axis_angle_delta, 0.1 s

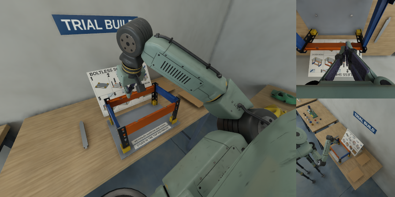R 587 -177 257, 43 0 -90, 1 100 0, 0. Base. Head -33 38. Camera 228 -47 510, 66 -43 -62, -55 -84 0

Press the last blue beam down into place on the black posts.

gripper: 0.5
base: 0.0 0.0 0.0
head: -0.2 0.0
